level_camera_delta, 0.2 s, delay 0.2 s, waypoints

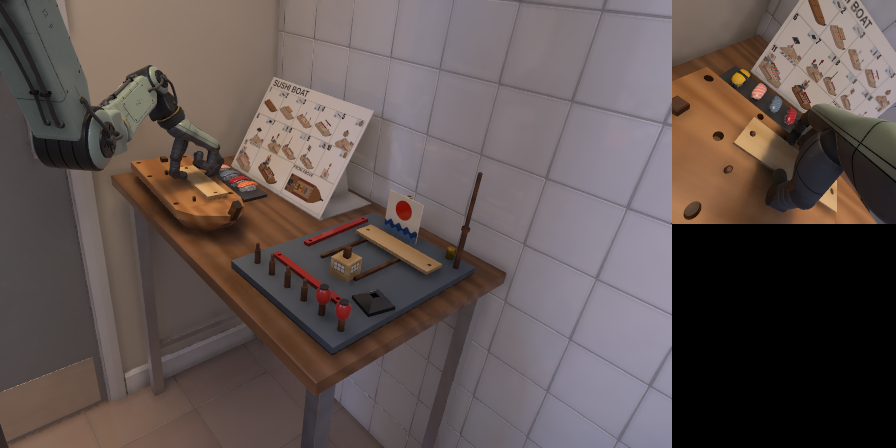R -314 480 1101, -2 99 -13, 80 9 59, 28, tips 22 24 129, 22 89 130, 8 54 76, -13 52 68. Base. Camera 1372, 5 46 89, 100 -10 0

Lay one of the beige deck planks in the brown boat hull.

R500500500500499500498t499500500i500499500m500499501r500500500 B500500500
